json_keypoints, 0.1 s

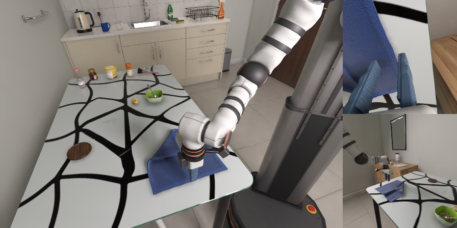R 376 -369 56, 0 1 -100, 70 71 1, 38. Camera 692 -250 553, -70 -40 -59, -47 88 -5
{"arm": {"points": [376.3, -369.7, 176.1, 356.2, -389.4, 55.9, 396.7, -348.1, 56.2]}}

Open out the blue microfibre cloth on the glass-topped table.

{"arm": {"points": [370.3, -372.9, 185.4, 350.3, -394.2, 65.5, 389.0, -351.1, 65.4]}}
